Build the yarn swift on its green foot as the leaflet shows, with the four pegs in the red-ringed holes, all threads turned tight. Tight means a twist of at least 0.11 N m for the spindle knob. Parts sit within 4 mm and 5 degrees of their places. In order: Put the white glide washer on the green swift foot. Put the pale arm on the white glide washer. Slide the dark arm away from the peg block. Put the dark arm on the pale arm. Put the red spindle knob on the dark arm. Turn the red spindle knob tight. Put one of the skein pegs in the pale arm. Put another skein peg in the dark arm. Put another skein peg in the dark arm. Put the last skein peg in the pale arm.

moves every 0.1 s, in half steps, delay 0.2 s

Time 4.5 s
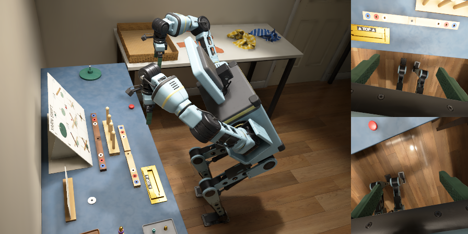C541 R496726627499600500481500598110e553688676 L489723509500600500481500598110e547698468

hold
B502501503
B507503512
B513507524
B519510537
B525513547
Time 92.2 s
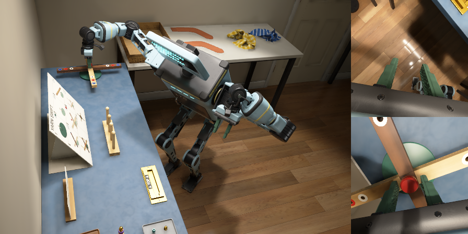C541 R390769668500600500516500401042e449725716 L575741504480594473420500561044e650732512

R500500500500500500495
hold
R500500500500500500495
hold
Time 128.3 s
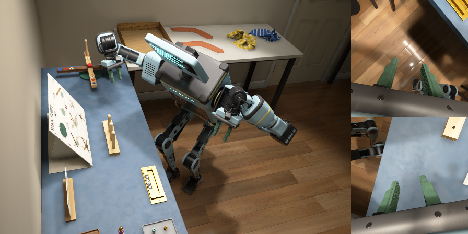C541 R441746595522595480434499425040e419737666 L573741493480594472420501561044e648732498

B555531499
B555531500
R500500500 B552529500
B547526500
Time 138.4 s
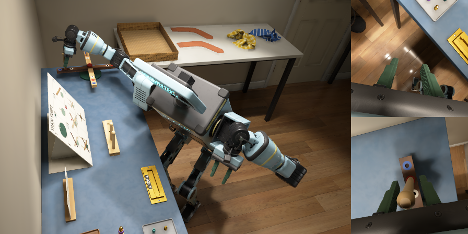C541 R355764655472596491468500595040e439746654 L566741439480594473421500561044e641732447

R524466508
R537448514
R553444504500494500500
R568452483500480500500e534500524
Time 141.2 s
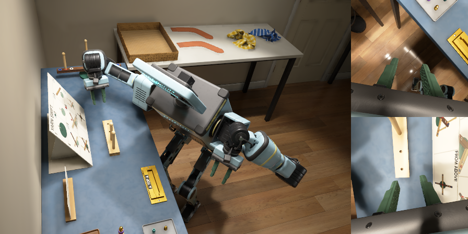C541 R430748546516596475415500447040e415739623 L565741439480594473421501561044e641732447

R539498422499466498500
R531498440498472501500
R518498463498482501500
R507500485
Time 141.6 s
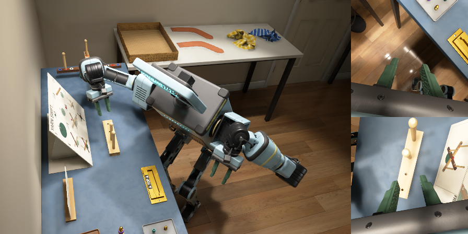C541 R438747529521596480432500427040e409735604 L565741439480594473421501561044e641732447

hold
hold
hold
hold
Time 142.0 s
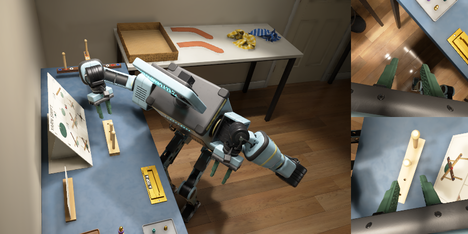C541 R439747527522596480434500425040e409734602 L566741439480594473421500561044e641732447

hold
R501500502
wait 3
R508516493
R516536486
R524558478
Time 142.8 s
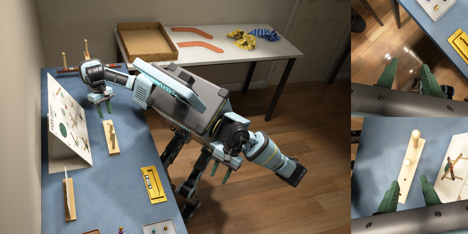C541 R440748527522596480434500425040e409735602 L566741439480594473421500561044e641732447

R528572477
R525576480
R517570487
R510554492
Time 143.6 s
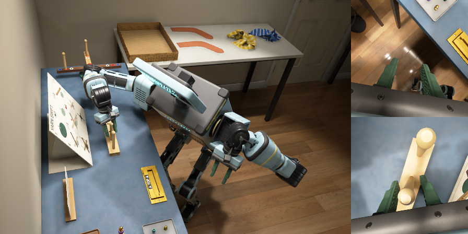C541 R447772521522596481434500425040e408741601 L566741439480594473421500561044e641732447

hold
R497498499500500500460
hold
hold
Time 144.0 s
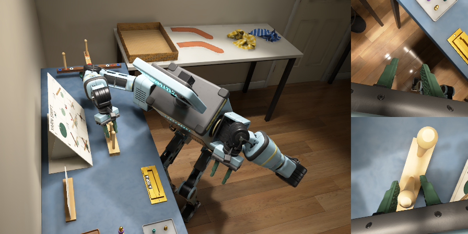C541 R447772521522596480434500425039e408741601 L566741439480594473421500561044e641732447

hold
hold
hold
hold
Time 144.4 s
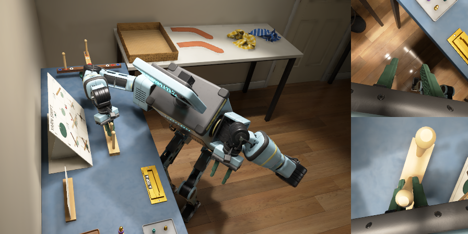C541 R447772521522596480434500425013e408741601 L566741439480594473421500561044e641732447

Re501486504
Re503474508
R500500500e505470509 Le501498502
Re506468511
Re506470511
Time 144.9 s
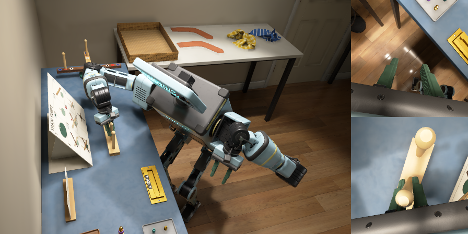C541 R447772520522596480434500425013e409736602 L566741439480594473421500561044e642732447

Re507468508
Re508466505
Re508468505
Re510468503
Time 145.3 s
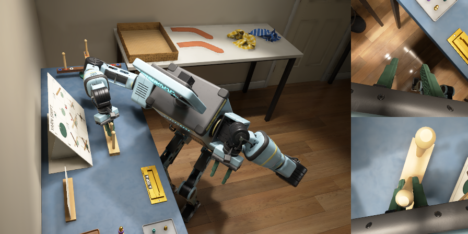C541 R446772521522596480434500425013e410729604 L566741439480594473421500561044e642732447

R502500499e510466505
Re512462504
Re512464504
Re514462503
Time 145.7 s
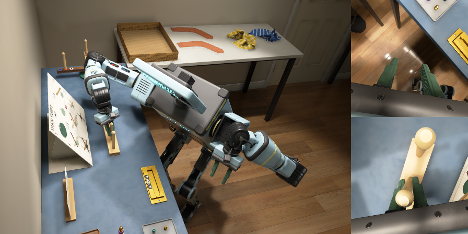C541 R446772520522596480434500425013e413722605 L566741439480594473421501561044e641732447

Re516460503
Re518458502
R500502500e520456501
Re523454498
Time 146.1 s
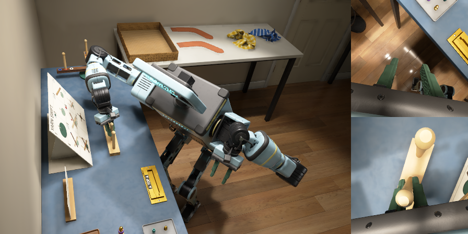C541 R446772520522596480434499425013e416713606 L566741439480594473421500561044e642732447

R502502499502498499500e524452495
Re525452493
Re529450491
Re531450493
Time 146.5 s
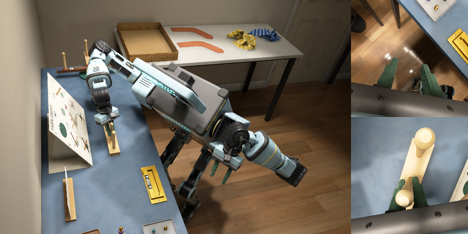C541 R446772520522596481434500425013e421703605 L566741439480594473421500561044e642732447

Re534452489
Re536452487
R500494500e525466493
R500478500500500500500e507492506
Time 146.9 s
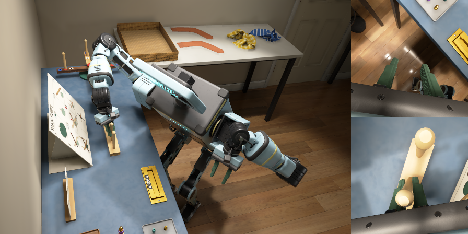C541 R446772520522596480434500425013e427695604 L566741439480594473421501561044e641732447

R498458505e494514525
R495444515e497518537
R488444536
R480454567
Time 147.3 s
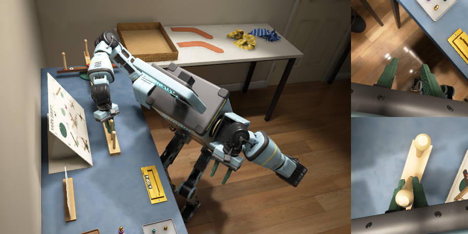C541 R446765521522596480434500425013e429692605 L566741439480594473421500561044e642732447

R473466589e509544599
R472474598e511556600
R476480592503500501500
R482486579
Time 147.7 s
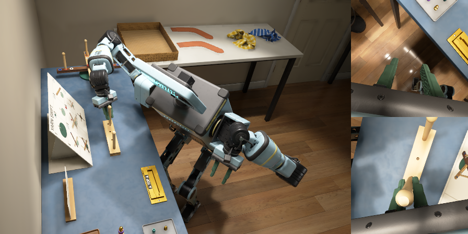C541 R441755540522595479434499425013e431703628 L566741440479594473421500561044e642732448

R485490569
R486494567e512558549
R489498564e533524550
R492498560e555490550
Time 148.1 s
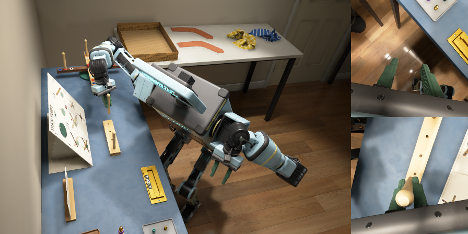C541 R437753556522595480434500425013e432719641 L565741439480594473421500561044e642732448

R492498565e571476553
R489496581e583486557
R487496597e588502559
R485496604e587512555
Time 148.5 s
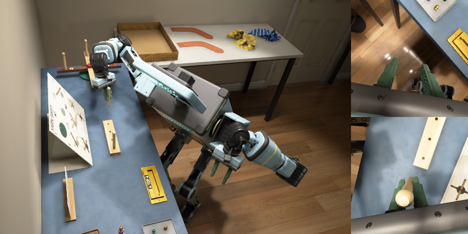C541 R436752571522595480434500425013e446717653 L566741439480594473421500561044e642732448

R485496604
R485496604
R485496604
R485494604503500501500
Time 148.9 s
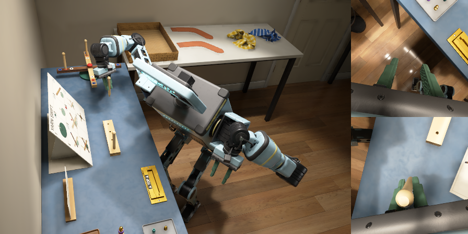C541 R433751593522595479434499425013e465720664 L566741439480594473421500561044e642732448

R485494604
R485494604
R483494604
R480490603e532502505
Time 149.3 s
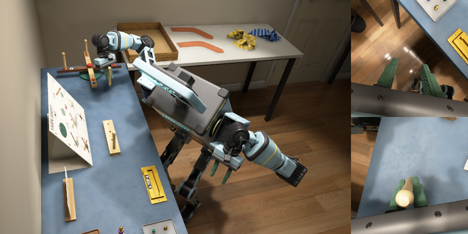C541 R430751616522595479434499425013e477725668 L566741439480594473421500561044e642732448

R478486602e531474497
R477482600e528452490
R475480601e520444484
R473480601e506446481
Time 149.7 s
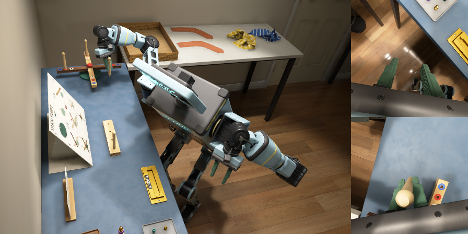C541 R426748638523595479434499425013e484722668 L566741439480594473421500561044e642732448

R475484601e495454481
R484496602e491468486
R491512602e491486493
R500526598e492504501
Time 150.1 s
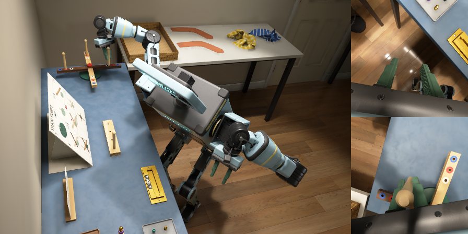C541 R422746658522595479434499425013e484714665 L566741439480594473421500561044e642732447

R505534588
R506532568
R503524548
R501512525
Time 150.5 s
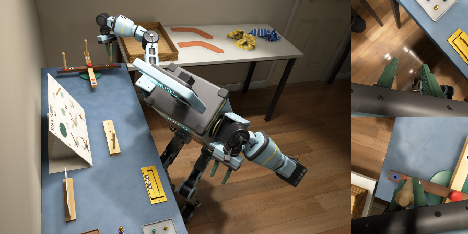C541 R423752677522595479433499425013e483715665 L566741439480594473421500561044e642732447

hold
R500498500502500499500
hold
hold
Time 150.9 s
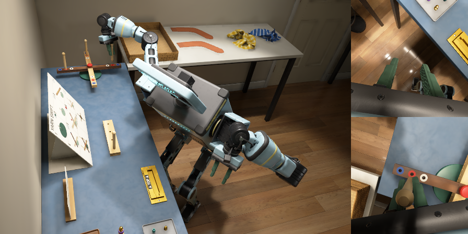C541 R424754682522595480434500425013e482717666 L566741439480594473421500561044e642732447

B501503501
B502505502
B502505502
R499500498
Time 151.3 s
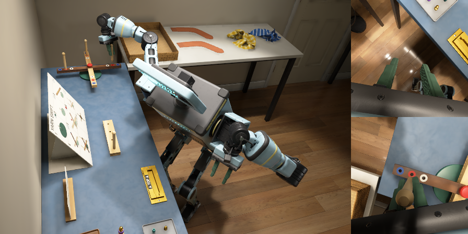C541 R424754681522595480434500425013e482717665 L566741439480594472420501561044e642732447

hold
hold
hold
hold
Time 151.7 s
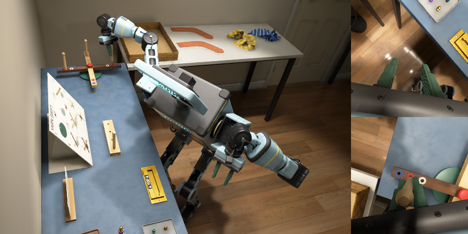C541 R424754680522596480434500425013e482717664 L567741438480594472420501560044e643732446

R503514501
R504528500
R503530501
R501524502
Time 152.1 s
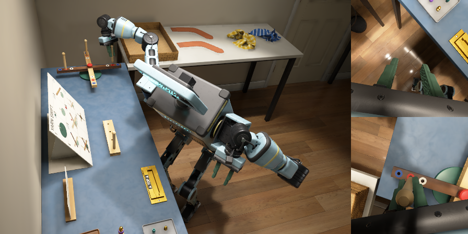C541 R425757680522595480434500425013e483718665 L567741438480594473420500560044e643732446

R500524500
R500520500
R500512500
hold
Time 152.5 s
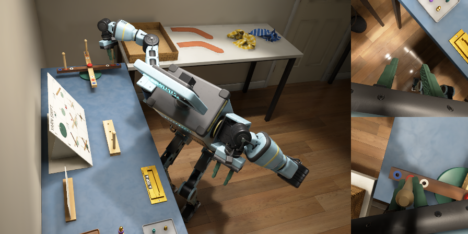C541 R425762680522595480434500425013e484721666 L567741438480594473420500560044e643732446

hold
hold
R500500500500500500527
hold
hold
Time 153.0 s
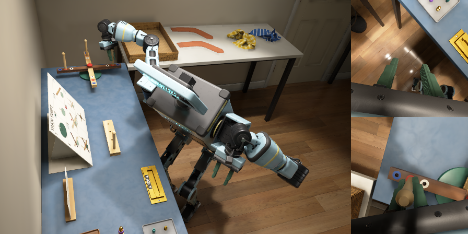C541 R425763680522595480434500425015e484721666 L567741438480594473420500560044e643732446

hold
hold
hold
R497494503
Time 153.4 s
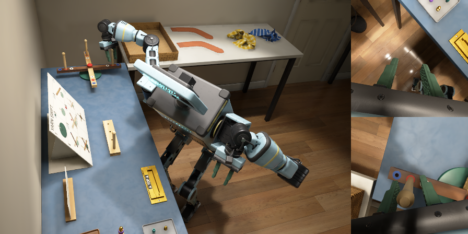C541 R425763680522595480434500425040e484721666 L567741438480594473420500560044e643732446

R491482510
R479464518
R467446527e443464478
R444448523505502507500e436458470
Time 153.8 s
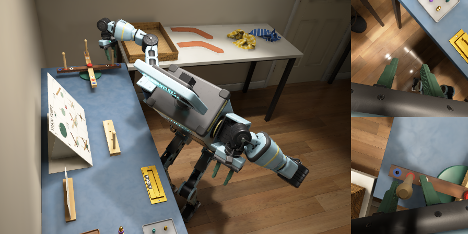C541 R423759682522595480434500425040e480719665 L567741438480594473420500560044e643732446

R418470509511506517500e444476476
R403496491517508528500e465494487
R397518476519510534500e489504498
R404526454516508537500e505508507
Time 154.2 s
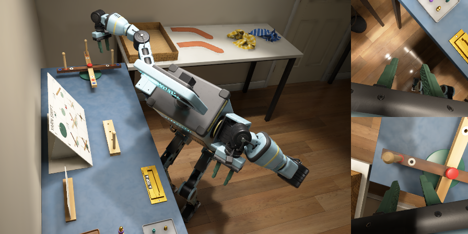C541 R406751685510599487431497428040e469714660 L567741438480594473420500560044e643732446

R417522430511506534500e514506508
R437514410502504529500
R458506396496502523500
R476502389490498519500
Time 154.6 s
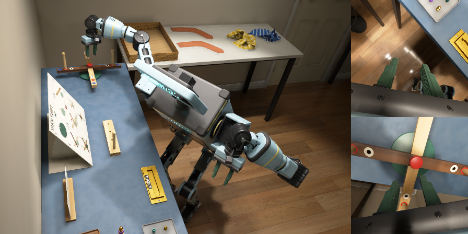C541 R388756671487599495429487431040e470715661 L567741438480594473420501560044e643732446

R488500385486496514500
R500498385486494507500
R515496386486492503500e509498501
R531496388484488497500e505512507
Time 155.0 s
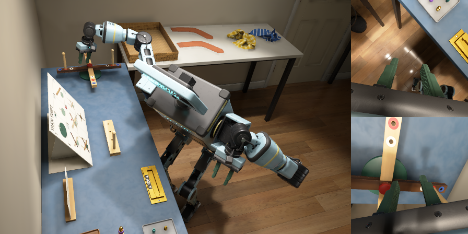C541 R385756647477597487433475430040e472716662 L567741438480594472420501560044e643732446

R538494390483486494500e495528510
R543494392485488493500e491522505
R549492395488490492500
R554488399490490491500
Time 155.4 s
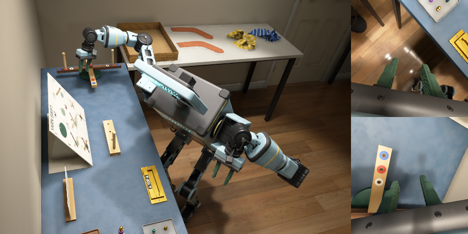C541 R392754624482595475438469428040e472719663 L567741438480594473420501560044e643732446

R560484403494492489500
R564480408496494489500e480508497
R567478411496496489500e473512497
R568478413497496491500e476496492
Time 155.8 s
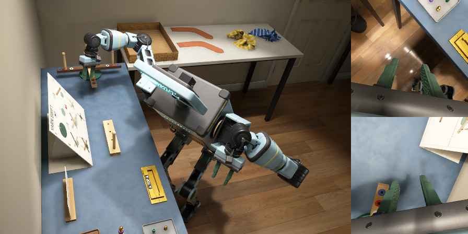C541 R404751602490595470440470426040e469719662 L567741438480594473420501560044e643732446

R570478412498496490500e476482486
R570478412498496490500e471478479
R568480413498496488500e466476476
R566482412498496488500e457474471
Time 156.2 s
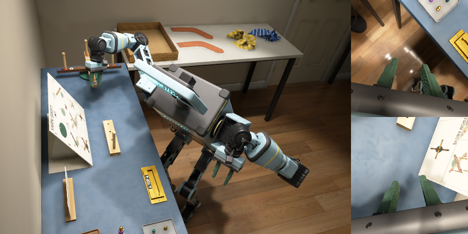C541 R419746583497595468440473425040e464716659 L567741438480594473420501560044e643732446

R562488409498498490500e451468460
R556498405500500489500e447462449
R549508401504504488500e445454437
R539516403504506488500e439458427
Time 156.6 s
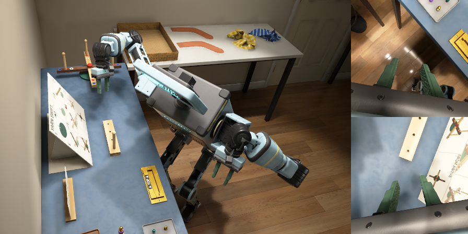C541 R432743563505595469439478424040e454708651 L567741438480594472420501560044e643732446

R529518406504506488500e439464422
R526516409505506490500
R525512406507504489500
R523506400507502489500
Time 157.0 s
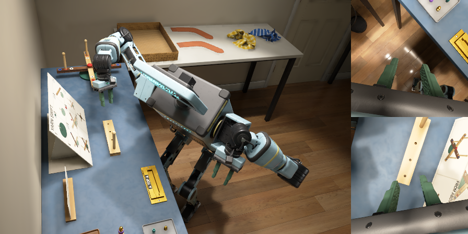C541 R438746543512596473435487425040e442698633 L567741438480594472420501560044e643732446

R520502397507500489500e467462387
R517500402507500489500e456488393
R513498419505500492500e461502412
R511498443502500495500e475504437
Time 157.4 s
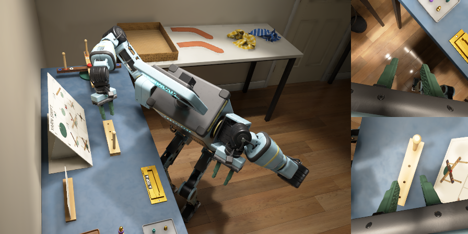C541 R443747521519596479434497425040e435689609 L567741438480594472420501560044e643732446

R506498470500500496500e489504470
hold
hold
R500500500
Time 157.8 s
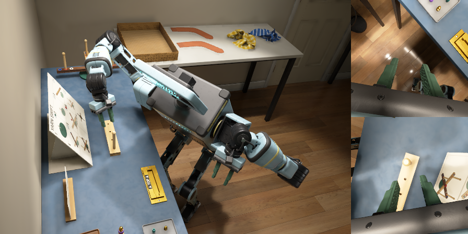C541 R444747513522596481434501425040e432689600 L567741438480594473420501560044e643732446

R501504497
R510518492e488510492
R518536485e477520483
R525558480e466532472
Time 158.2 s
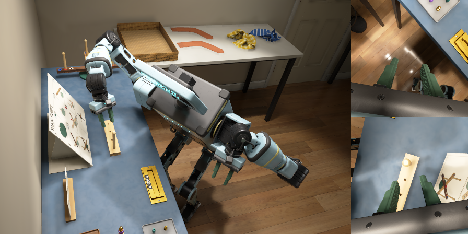C541 R445748512522596481434500425040e431690600 L567741438480594472420500560044e643732446

R528572477e462540467
R525576480e473532467
R516568486
R510552492
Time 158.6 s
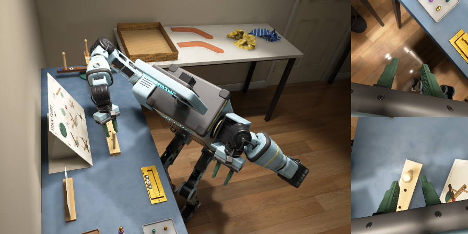C541 R450763508522596481434501425040e424697593 L567741438480594473420501560044e643732446

R505536496
R502520499
R500506500
hold
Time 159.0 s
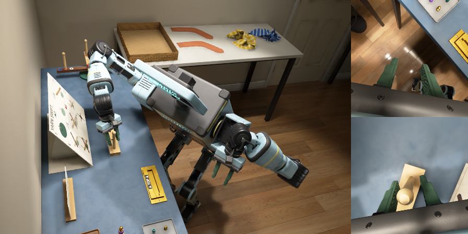C541 R451771506522596481434500425040e423699589 L567741438480594473420501560044e643732446

hold
R500500500500500500460
hold
R499500498
hold
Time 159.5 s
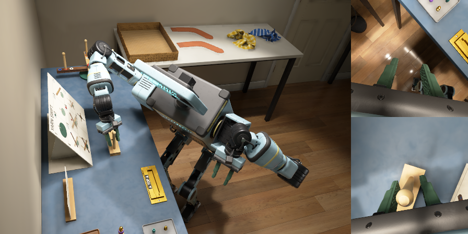C541 R451771506522596481434500425024e423699590 L567741438480594473420500560044e643732446

hold
hold
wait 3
Re514478497
Re530460493
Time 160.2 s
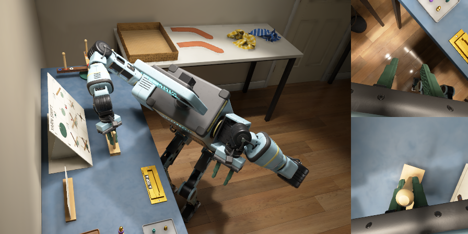C541 R451771506522596481434500425013e423699589 L567741438480594473420500560044e643732446

Re535456491
Re536458489
R500500500e538458488
R500496500e533466490
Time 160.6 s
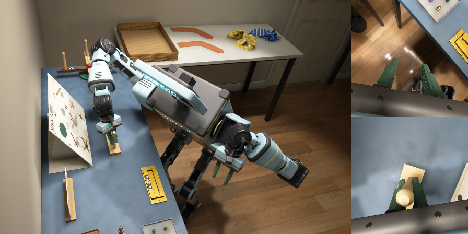C541 R451771506522596481434500425013e430690587 L567741438480594473420500560044e643732446

R500482500e514486503
R499466503e494506519
R494450513e483520540
R488444530e478528557
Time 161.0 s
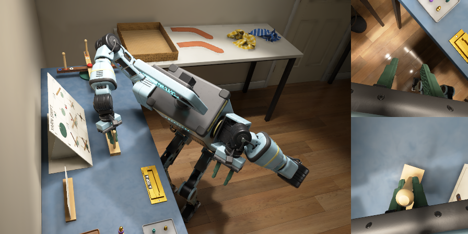C541 R451768506522596481434500425013e433687588 L567741438480594473420500560044e643732446

R476460562
R466478587
R464488599
R463490601
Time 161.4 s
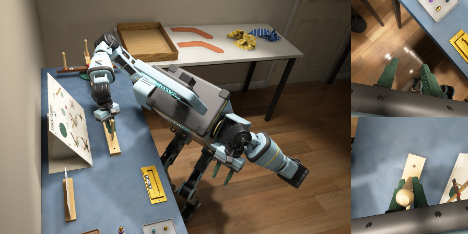C541 R447759519522595480433500425013e429694606 L567741438480594473420500560044e643732446

R462490599501498502500
R464492594e496588589
R471494579
R478494561
